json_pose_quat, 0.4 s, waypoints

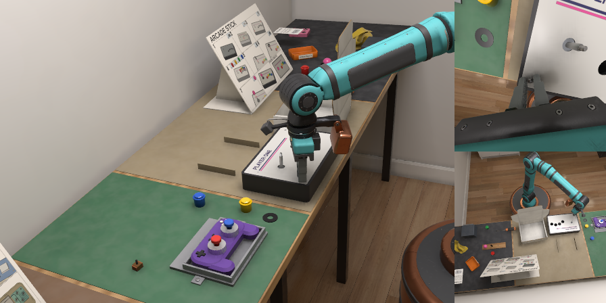R 380 527 922, 0 0 -100, 69 -73 0, 14. Base. Camera -332 1479 1680, 62 -61 -49, -73 -68 -8
{"arm": {"position": [0.380, 0.527, 0.922], "rotation": [0.000, -0.929, -0.371, -0.002], "gripper": 0.014}, "base": [0.000, 0.000, 0.000]}

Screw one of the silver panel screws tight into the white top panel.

{"arm": {"rotation": [-0.001, -0.928, -0.372, -0.002], "gripper": 0.000}}
